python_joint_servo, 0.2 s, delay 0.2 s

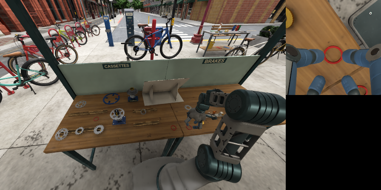R joints 80 -57 10 126 0 44 -119, 371 -280 66, 0 0 -100, -12 99 0, 47, tips 0 -33 157, 33 0 157, 0 33 158, -33 0 157. Torso joints 595. Base. Head -8 42. Camera 23 152 724, 74 -10 -67, -14 -99 0
arm.servo_j([1.395, -1.004, 0.179, 2.195, -0.001, 0.773, -2.081])
arm.gripper.move(0.047)
arm.move_thumb(0.000, -0.033, 0.157)
arm.move_index(0.033, 0.000, 0.157)
arm.move_middle(0.000, 0.033, 0.158)
arm.move_ring(-0.033, 0.000, 0.157)
torso.move(0.595)
base.move(0.000, 0.000, 0.000)
head.move(-0.137, 0.732)

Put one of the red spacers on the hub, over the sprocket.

arm.servo_j([1.390, -0.999, 0.255, 2.219, 0.000, 0.673, -2.081])
